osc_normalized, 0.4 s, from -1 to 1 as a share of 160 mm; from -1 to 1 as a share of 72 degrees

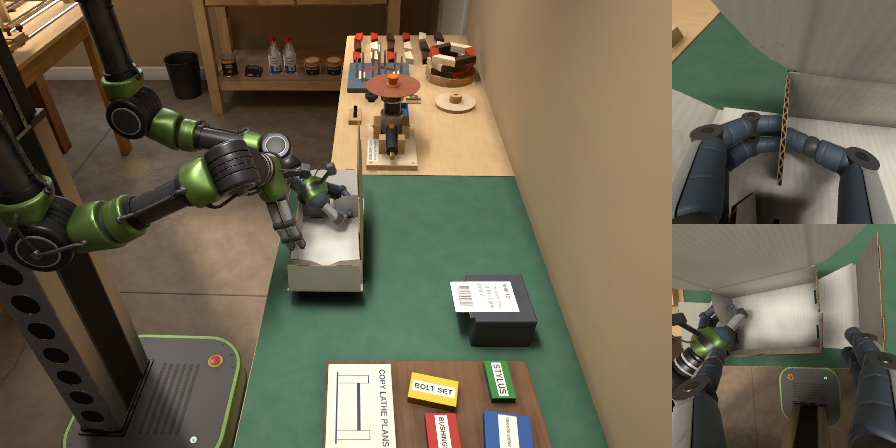R 498 -49 159, 36 23 -91, 1 -97 -24, 126, tips 0 -75 145, 12 73 146, -12 72 146. L 602 134 17, 80 4 -60, 5 -100 -1, 0, tips 0 6 126, 12 -8 130, -12 -9 129. Base. Camera 641 -872 813, -6 77 -64, 100 6 -3

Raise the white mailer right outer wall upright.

[0.375, -0.311, -0.058, 0.013, 0.002, 0.005, -1.00, 0.000, 0.000, 0.000, 0.000, 0.000, 0.000, 0.000, 0.000, 0.000, 0.002, -0.001, -0.002, 0.000, 0.000, 0.000, 1.00, 0.000, 0.000, 0.000, 0.000, 0.000, 0.000, 0.000, -0.007, 0.005, 0.000, 0.000, 0.000]
